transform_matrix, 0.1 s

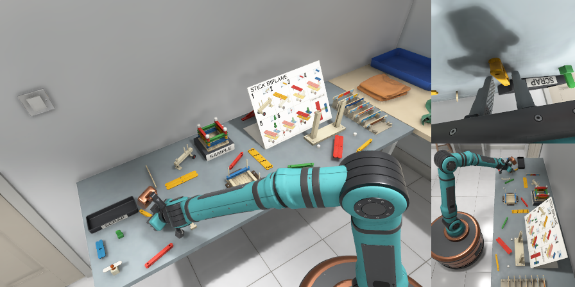R 831 276 18, 75 12 -65, -16 99 0, 28. Base. Camera 214 519 902, 51 -53 -67, -77 -63 -9
matrix: -0.638 -0.156 0.754 0.831 -0.102 0.988 0.119 0.276 -0.763 -0.001 -0.646 0.018; gripper: 0.028
base: 0.000 0.000 0.000

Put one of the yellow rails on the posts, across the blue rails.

matrix: -0.638 -0.156 0.754 0.832 -0.102 0.988 0.118 0.276 -0.763 -0.001 -0.646 0.018; gripper: 0.000
